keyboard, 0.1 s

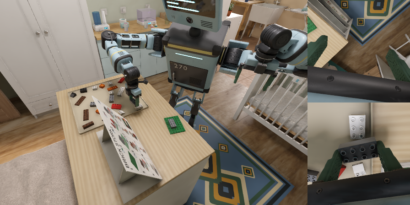R -116 668 745, -1 100 0, 63 0 -78, 63. L 441 398 573, 0 100 0, 89 0 -45, 110. Base. Camera 1583, 1 67 74, 100 -2 0

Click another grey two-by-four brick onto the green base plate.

R> d22 s10 e2 x10
